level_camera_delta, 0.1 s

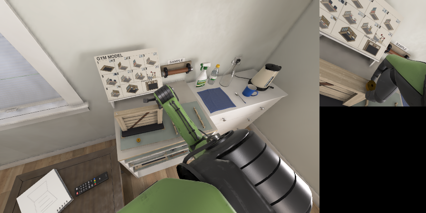R -1 560 456, 1 100 1, -5 -1 100, 17, tips 14 24 125, 15 68 126, 7 44 76, -10 41 68. Base. Head -33 52. Camera 791, 0 79 62, 100 0 0

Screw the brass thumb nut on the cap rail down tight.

R500500500500500500501t490501500i510500500m500500500r500500499 B500500500
